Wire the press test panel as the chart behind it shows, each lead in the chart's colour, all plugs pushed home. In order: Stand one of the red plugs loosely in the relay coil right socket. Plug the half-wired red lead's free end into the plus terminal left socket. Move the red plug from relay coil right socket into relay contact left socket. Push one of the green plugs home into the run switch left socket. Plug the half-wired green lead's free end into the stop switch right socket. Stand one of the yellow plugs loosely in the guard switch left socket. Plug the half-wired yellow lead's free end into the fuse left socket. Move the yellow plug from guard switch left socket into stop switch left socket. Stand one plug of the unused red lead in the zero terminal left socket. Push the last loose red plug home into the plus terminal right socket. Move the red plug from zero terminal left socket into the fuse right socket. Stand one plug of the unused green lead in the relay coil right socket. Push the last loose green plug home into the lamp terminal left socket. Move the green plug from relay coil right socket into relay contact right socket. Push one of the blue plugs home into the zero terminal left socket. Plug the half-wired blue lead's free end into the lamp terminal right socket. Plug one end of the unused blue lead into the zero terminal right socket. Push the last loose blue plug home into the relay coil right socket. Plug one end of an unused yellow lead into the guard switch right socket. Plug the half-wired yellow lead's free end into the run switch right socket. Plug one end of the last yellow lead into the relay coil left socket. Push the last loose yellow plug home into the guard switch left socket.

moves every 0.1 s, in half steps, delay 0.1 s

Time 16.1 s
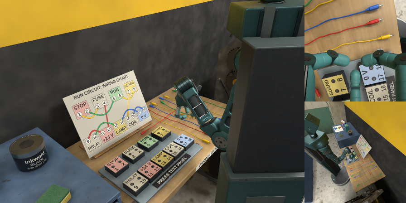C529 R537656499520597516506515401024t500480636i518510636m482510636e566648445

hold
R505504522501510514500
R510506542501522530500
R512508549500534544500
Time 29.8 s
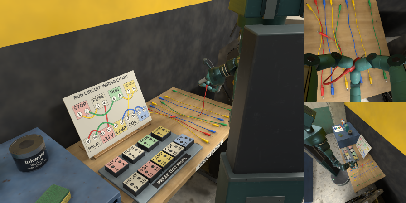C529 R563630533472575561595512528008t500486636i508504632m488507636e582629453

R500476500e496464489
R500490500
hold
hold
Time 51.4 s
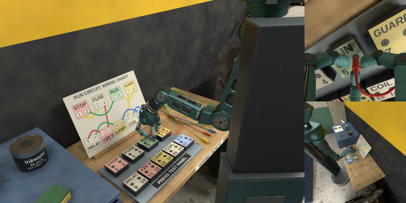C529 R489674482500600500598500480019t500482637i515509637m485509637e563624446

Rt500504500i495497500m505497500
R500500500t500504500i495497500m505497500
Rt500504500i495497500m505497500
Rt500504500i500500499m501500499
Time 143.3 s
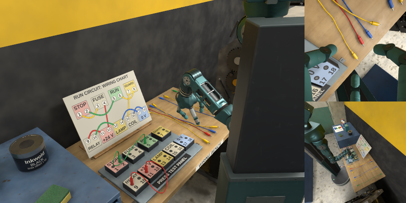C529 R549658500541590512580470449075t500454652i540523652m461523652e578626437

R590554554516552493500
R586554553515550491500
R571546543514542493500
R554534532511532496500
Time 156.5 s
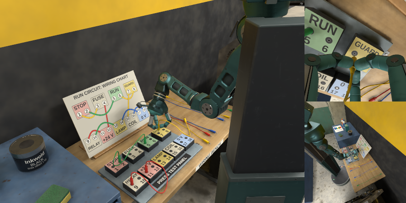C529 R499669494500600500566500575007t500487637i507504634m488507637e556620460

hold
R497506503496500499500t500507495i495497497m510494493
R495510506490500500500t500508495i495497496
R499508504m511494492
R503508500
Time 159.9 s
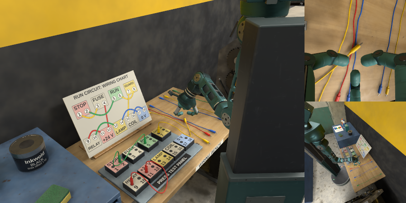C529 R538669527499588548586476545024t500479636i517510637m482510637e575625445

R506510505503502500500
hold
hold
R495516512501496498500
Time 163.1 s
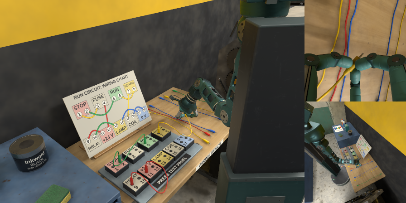C529 R536675532496587549582475551008t500486636i508505633m488507636e574625450

R461448444491488498500
R452438432490484497500i499500500m505497496
R449432427488484495500t500504497i498499499
R445432426488484495500m506496495
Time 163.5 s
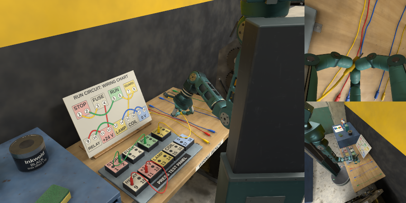C529 R528664520494590544577476560008t500486636i508504634m488507636e573625448

R433436434488484495500i499499500m506496496
R418446445488484495500m505496496
R402462468487482497500i500500501
R389476487487482497500t500503498m505497496
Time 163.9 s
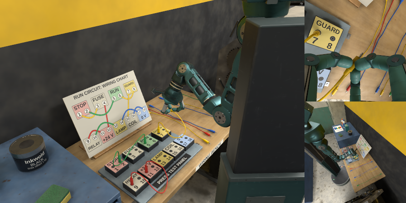C529 R512651506492593536568479570008t500486636i507504633m488507636e567624451

R384488496487484497500m504497496
R388496488488482495500i501501501m504497497
R408498458490482497500m504497497
R430498422488484498500m504497497
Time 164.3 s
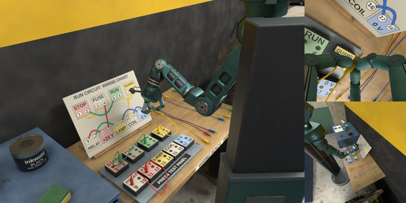C529 R485649500492597525556484582009t500486636i508505634m488507636e547616462

R459498399488484498500t500502498m503497497
R479498387488482498500t500502499i501501501m503497498
R492500384488482498500i500500501
R493502386488482495500t500503498i499500500m504497497
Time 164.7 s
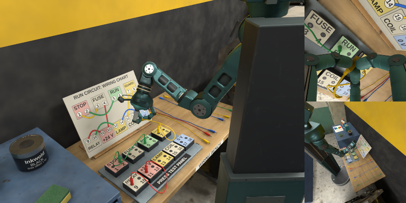C529 R479649476492598516544490589009t500485636i509505635m488507636e545617454

R493504386488482493500i498499499m504496496
R494510388488482493500t500504497m505496496
R494536404487480494500t500502498i500500501m503497497
R493566424487480494500m503497497
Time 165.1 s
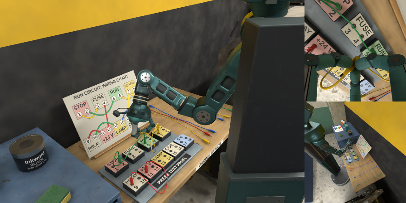C529 R478653452495600506530495595008t500485636i508505634m488507636e545619447

R496590458489482494500t500503498m503497497
R496596489492486494500i499500499m504497497
R496582502495492496500t500504498m504496497
R496560505498496499500m504496497
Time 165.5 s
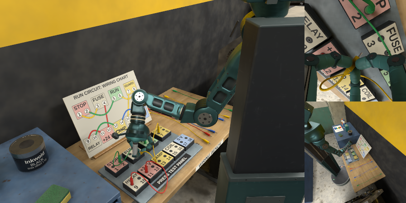C529 R477672446500600500520500598008t500485636i508505634m488507636e544619446

R495532506m504496497
R492506509t500503498m503497497
R488492511t500502499i501501502m502497498
R488488511t500502498i499500500m504497497
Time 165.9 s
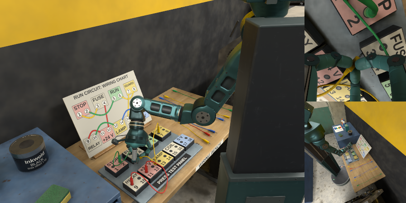C529 R476675448500600500519500598008t500486636i508505634m488507636e542618447

R487490513m504497497
R486492514t500503498m504497497
R484492513m504497497
R488496511m504497497
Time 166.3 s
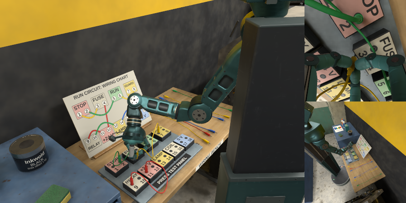C529 R473673451500600500520500598009t500485636i507504634m488507636e539616449

R492498506
R499498502
R503490497
R507482495t500505497i498499498m506496496
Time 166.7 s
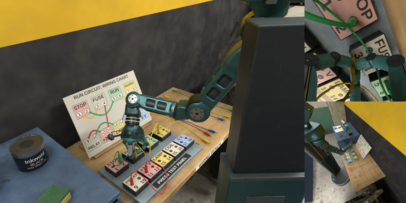C529 R472673451500600500520500598008t500485636i507504634m488507636e538615449

R507472495t500504498i499499499m505497497
R503464497
R496450502t500504498i499499500m506497497
R490444510t500505497i498499499m507496495
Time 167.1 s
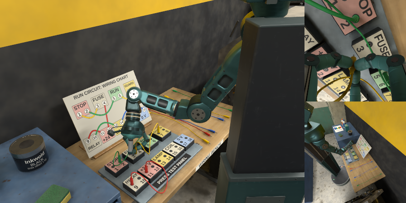C529 R473666451500600500520500598007t500486636i507504633m488507636e539616449

R469460529t500506497i497498499
R449484546
R456516541
R471544526t500506496i497498498m508495494
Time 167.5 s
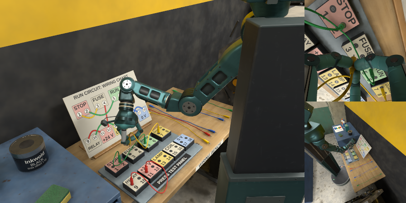C529 R464660458500600500520500598007t500486636i506504634m488507636e529609454

R488548511500500500500i496498497m509495494
R499538502t500507495i495497496m510494492
R509526492i496498497m509495493
R517514486t500505496i498499498m508496494
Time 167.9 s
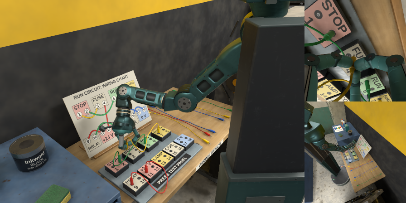C529 R463669459501600500520500598007t500486636i506504634m488507636e528608454

R518506484t500506497i497498498m508495495
R518500484
R518500484
R518500484
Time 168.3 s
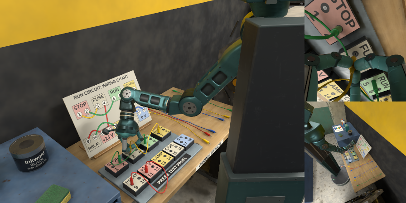C529 R467670456500600500520500598007t500486637i506504634m488507637e533612452

R518500484
R516500487
R501498498
R485496511
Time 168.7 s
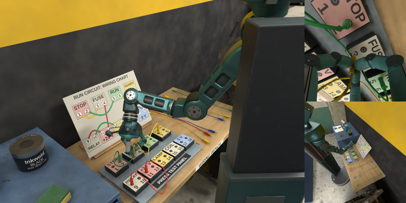C529 R470670453500600500519500598007t500486637i506504634m488507637e536614450

R478494521
R479496519
R488498511
hold
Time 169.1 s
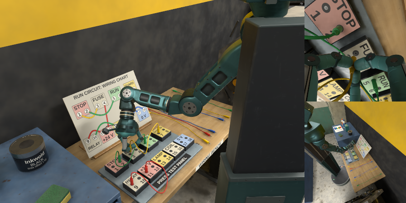C529 R466669457500600500520500598007t500486637i506504634m488507637e532611452

hold
hold
hold
R493504502494500495500
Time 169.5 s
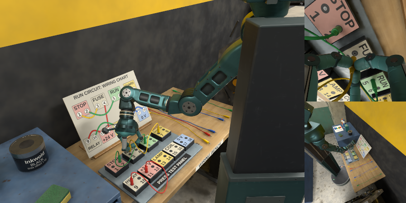C529 R466669457500600500520500598007t500486637i506504634m488507637e531610453

R489506504492500491500
R493504505495500493500
R500506503
R504508501
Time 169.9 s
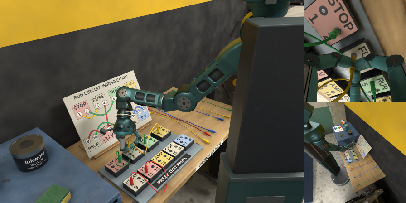C529 R465670457505600496520503598007t500486637i506504634m488507637e527607455

R504506501
R503508500
R500512500t500507496i495497497m510494494
R500514500t500508495i494497496m511494493
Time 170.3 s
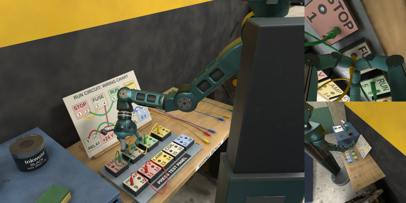C529 R465671457504600496520503598007t500486637i507504634m488507637e527607455

R502516501t500509495i493496496m512493492
Ri493496495
hold
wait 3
R500498500
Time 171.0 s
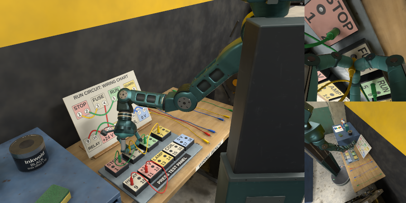C529 R465672457504600496520503598007t500486636i506504634m488507637e527607455

R500490500
R498484499
R500484500t500508495i494497496m510494493
hold
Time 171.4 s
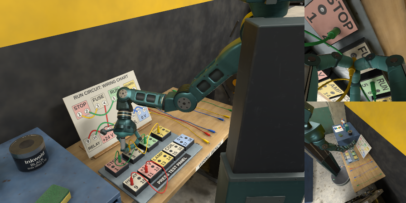C529 R465670457505600496520503598006t500486637i506504634m488507637e528607455

hold
hold
hold
Rt500507496i496497497m509495494
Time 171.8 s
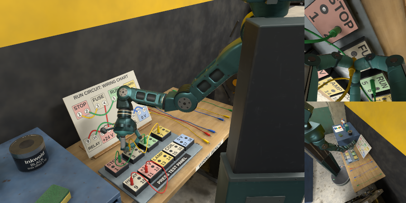C529 R465669457505600496520503598006t500486637i506504634m488507637e528607455

hold
hold
R497502497
R495508496
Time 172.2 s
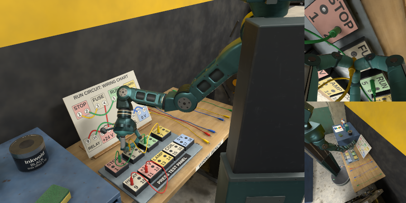C529 R465669457505600496520503598006t500486637i506504634m488507637e527607455

R500508497
R503508500
R504508501
R504508501
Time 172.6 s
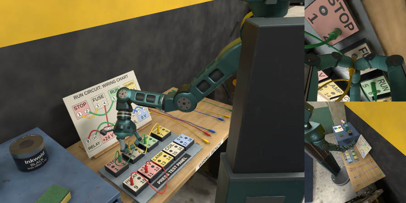C529 R465671457505600496520503598006t500486637i506504634m488507637e527607455

R502508501
R500508500
R500512500t500508495i494497496m510494493
R500514500t500509494i493496495m511493492
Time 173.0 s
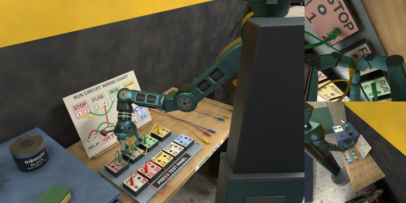C529 R465672457504600496520503598007t500486637i506504634m488507637e527607455

Rm512493491
hold
hold
hold
hold
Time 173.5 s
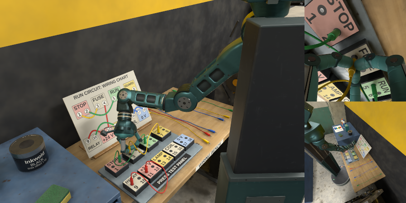C529 R465672457504600496520503598007t500487636i507504634m488507637e527607455

R502512501
hold
R500504500500500500500
R500492500
R500484500
R498484499t500508495i494497496m510494493
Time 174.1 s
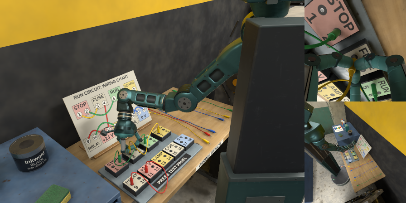C529 R465671457504600496520503598007t500487637i507504634m488507637e528607455

R501490498t500507496i495497497m509495494
R501494498
hold
hold
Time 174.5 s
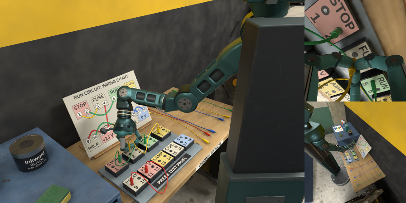C529 R465669457504600496520503598006t500487637i506504635m488507637e528607454

hold
hold
hold
hold
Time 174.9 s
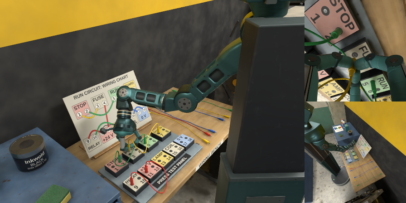C529 R465669457504600496520503598006t500487637i506504635m488507637e528607454

R499504502494500501500
R497510503492500501500
R501510506
R503508503
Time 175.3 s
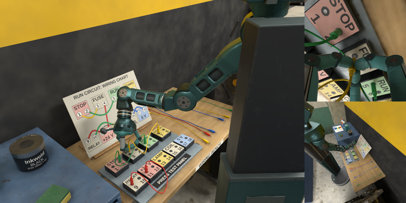C529 R464671457504600492519507598006t500487637i506504635m488507637e527606456

R506508499
R504508498
R500508500
R499508502
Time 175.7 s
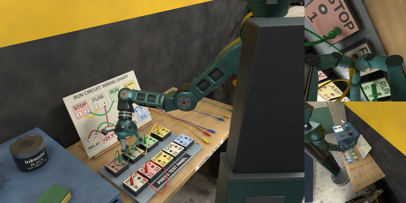C529 R465672457504600493520507598007t500487637i506504635m488507637e527607456

R497510500
R498510499
Rt500508495i495497496m511494493
Ri494496495m512493492
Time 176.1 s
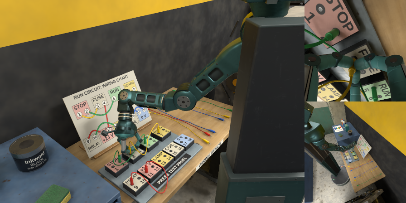C529 R465674457504600493519507598006t500487637i506504635m488507637e527606456

Rt500509494i493496494m513492491
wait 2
Rt500506495i496498496m509495493
Rt500500498i503502500m503498497
Rt500496499i508505502m498501499
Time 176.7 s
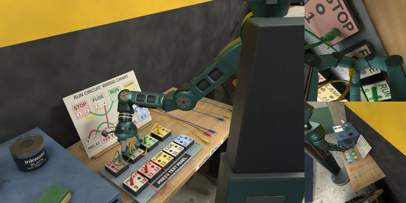C529 R465674457504600493519506598007t500487637i506504634m488507637e527606456

Rt500496500i509505503m497502500
Rt500497500i507504502m497502500
Ri503502500
hold
